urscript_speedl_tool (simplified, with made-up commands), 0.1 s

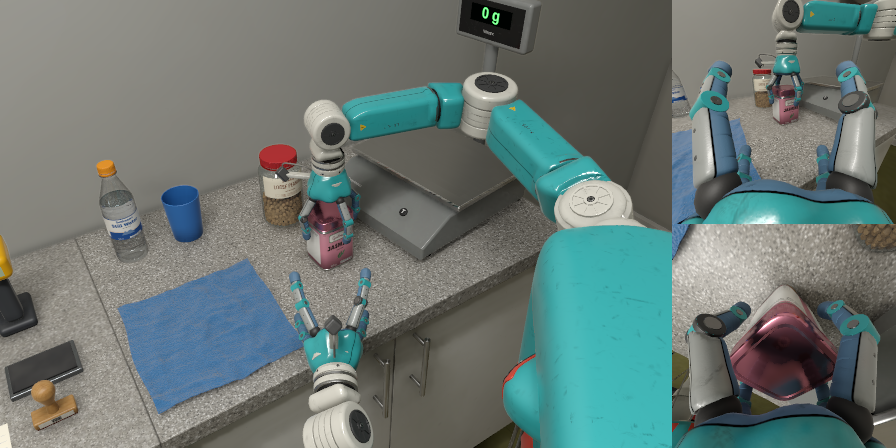R -29 669 881, -1 100 0, 83 0 56, 92, tips 0 -53 123, 53 0 123, 0 53 123, -53 0 123. L -25 618 627, -4 -16 99, 72 -69 -8, 126, tips 0 73 123, 73 0 123, 0 -73 123, -73 0 123. Camera 750, -2 60 80, 100 3 0

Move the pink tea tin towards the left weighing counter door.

right: speedl(in_tool([0.000, 0.000, 0.000, 0.00, 0.00, 0.00]), a=5)
right: rq_move(67)
right: set_thumb([0.000, 0.000, 0.000])
right: set_index([0.000, 0.000, 0.000])
right: set_middle([0.000, 0.000, 0.000])
right: set_ring([0.000, 0.000, 0.000])
left: speedl(in_tool([0.000, 0.000, 0.000, 0.00, 0.00, 0.00]), a=5)
left: rq_move(0)
left: set_thumb([0.000, 0.000, 0.000])
left: set_index([0.000, 0.000, 0.000])
left: set_middle([0.000, 0.000, 0.000])
left: set_ring([0.000, 0.000, 0.000])
